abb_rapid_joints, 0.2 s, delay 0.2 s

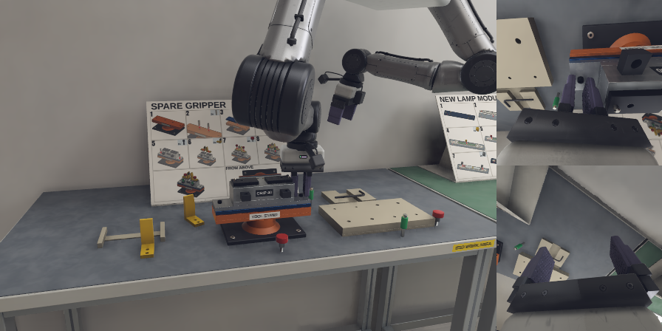R joints -40 0 0 140 -1 -87 0, 189 -233 209, 23 0 -97, 0 -100 0, 94. L joints -4 36 -69 117 9 -82 16, 134 131 89, -1 1 -100, 82 57 0, 16. Torso joints 652. Base. Camera -242 880 392, 55 -78 -28, -82 -58 0
T_ROB_R: MoveAbsJ [-39.9,-0.4,-0.1,139.8,-0.5,-86.8,-0.2], vmax, fine, tool0;
T_ROB_R: g_MoveTo 94.0;
T_ROB_L: MoveAbsJ [-3.7,35.8,-68.8,116.8,9.2,-82.3,16.0], vmax, fine, tool0;
T_ROB_L: g_MoveTo 15.7;
Set_torso [651.8];
Set_base [0.0,0.0,0.0];

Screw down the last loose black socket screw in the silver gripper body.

T_ROB_R: MoveAbsJ [-40.0,-0.4,-0.1,139.7,-0.5,-86.6,-0.2], vmax, fine, tool0;
T_ROB_L: MoveAbsJ [-6.0,35.2,-65.7,116.7,8.6,-82.4,25.4], vmax, fine, tool0;
